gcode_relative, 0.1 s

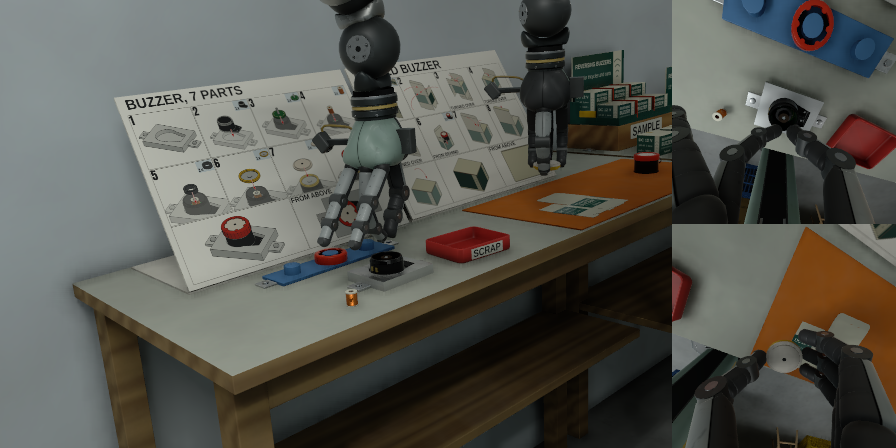R 350 -364 97, 2 -3 -100, 26 -96 3, 39, tips 0 -29 145, 23 25 147, 0 28 147, -23 25 146. L 441 -9 71, -1 0 -100, -1 -100 0, 4, tips 0 12 145, 23 -103 129, 0 -10 147, -23 -103 129. Base. Camera -58 764 318, 58 -78 -25, -81 -58 -9

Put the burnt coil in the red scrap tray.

T1 G91 G1 X0.0 Y0.0 Z0.0 A0.0 B0.0 C0.0 S23.9
T2 G91 G1 X0.2 Y-0.2 Z-7.4 A0.0 B0.0 C0.0 S4.5
